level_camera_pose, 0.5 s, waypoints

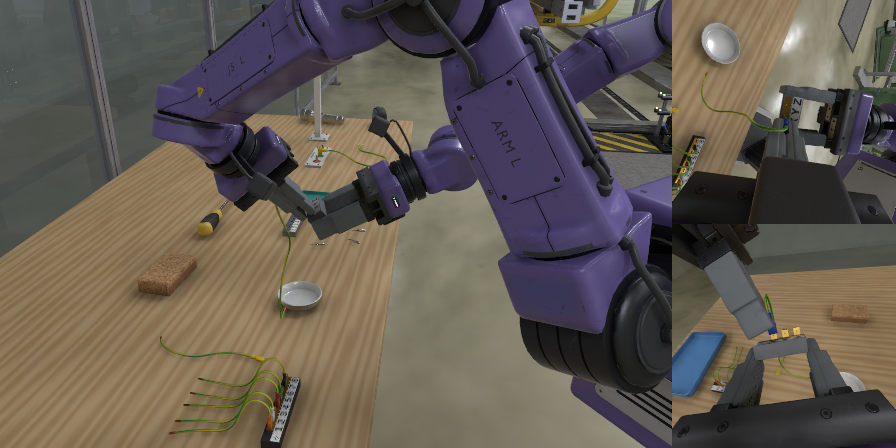R -21 347 721, -90 42 -10, -11 -2 99, 49. L -48 316 697, 56 72 40, 76 -64 8, 4. Camera 563, 0 44 90, 100 0 0
R495587430410542490489498599049 L488579424556572540576436508004

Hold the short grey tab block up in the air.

R494586430409540490489498599039 L489580424557572539576436508000
